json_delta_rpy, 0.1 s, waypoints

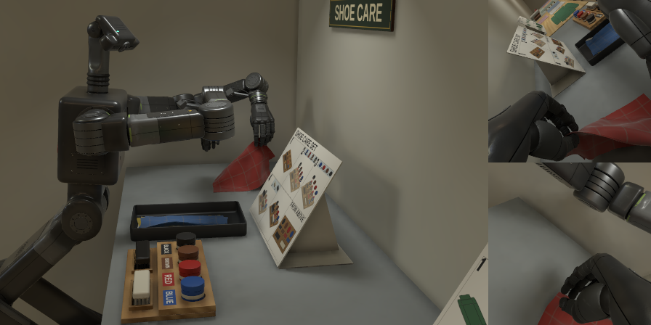R 358 215 149, 0 2 -100, -3 100 2, 3, tips 15 38 124, 21 56 125, 4 55 125, -12 57 122, -27 58 110. L 541 221 159, 0 -2 -100, -3 100 -2, 1, tips 15 -39 124, 21 -55 125, 4 -55 125, -13 -50 122, -27 -52 109. Base. Camera 244 -1722 602, 12 96 -25, 99 -13 0

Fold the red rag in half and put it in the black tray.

{"right": {"position": {"x": -0.1, "y": 0.0, "z": 0.0}, "rotation": {"roll": 0.4, "pitch": 0.0, "yaw": 0.0}, "thumb": {"thumb_x": 0.2, "thumb_y": -0.1, "thumb_z": 0.0}, "index": {"index_x": -0.1, "index_y": -0.9, "index_z": -0.1}, "middle": {"middle_x": 0.0, "middle_y": 0.1, "middle_z": 0.0}, "ring": {"ring_x": 0.0, "ring_y": 0.1, "ring_z": 0.0}, "little": {"little_x": -0.7, "little_y": 0.7, "little_z": 0.0}}, "left": {"position": {"x": 0.3, "y": 0.4, "z": -1.7}, "rotation": {"roll": -0.4, "pitch": -0.1, "yaw": 0.2}, "grip": 0.00, "thumb": {"thumb_x": 0.1, "thumb_y": -0.1, "thumb_z": 0.0}, "index": {"index_x": -0.3, "index_y": 0.8, "index_z": -0.4}, "middle": {"middle_x": 0.0, "middle_y": -0.1, "middle_z": 0.0}, "ring": {"ring_x": 0.0, "ring_y": -0.4, "ring_z": 0.0}, "little": {"little_x": 0.1, "little_y": 0.0, "little_z": 0.0}}, "base": {"forward": -0.2, "left": 0.0, "turn_left": 0.0}}
